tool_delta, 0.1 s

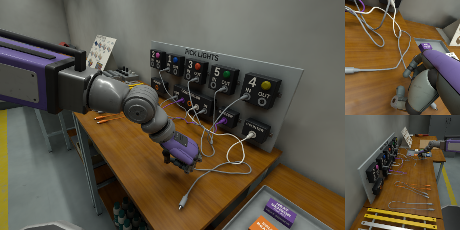R 45 357 380, -5 99 15, 100 6 -8, 6, tips 18 29 104, 18 66 105, 6 36 86, -8 32 79, -18 32 70. Base. Camera 390, 3 46 89, 100 -6 0

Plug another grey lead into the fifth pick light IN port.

R501509491497506528499t500500500i500499500m500500500r500500499l500500501 B500500500
